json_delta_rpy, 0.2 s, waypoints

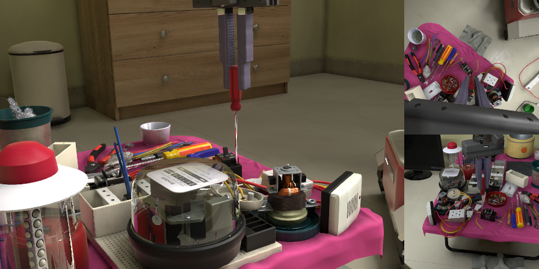R 597 382 172, -1 -1 -100, -95 31 1, 15. Camera 461 1158 307, 24 -93 -27, -97 -24 -3

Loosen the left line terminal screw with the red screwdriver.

{"arm": {"position": {"x": 3.0, "y": -0.9, "z": -4.3}, "rotation": {"roll": 0.2, "pitch": -0.1, "yaw": 25.3}, "grip": 0.05}}
